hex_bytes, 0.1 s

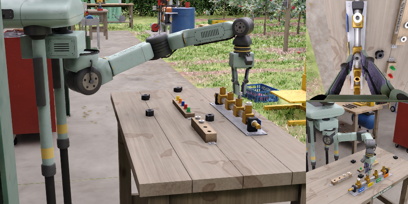R 341 388 1653, 0 100 0, -99 0 -17, 19. Base. Camera 518, 0 26 97, 100 1 0

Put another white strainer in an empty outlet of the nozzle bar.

7FF800846800800800E2F800800800
